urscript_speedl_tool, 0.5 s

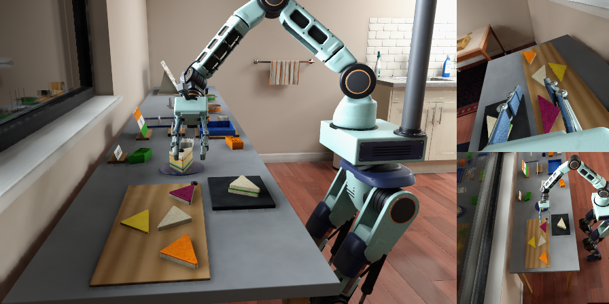R -104 286 1030, 2 59 -80, -100 1 -2, 58. Base. Camera 1270, 0 27 96, 100 0 0

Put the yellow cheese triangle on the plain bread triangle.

speedl(in_tool([-0.037, 0.159, 0.132, -0.32, 0.08, 0.23]), a=5)
rq_move(147)
set_base([0.000, 0.000, 0.000])
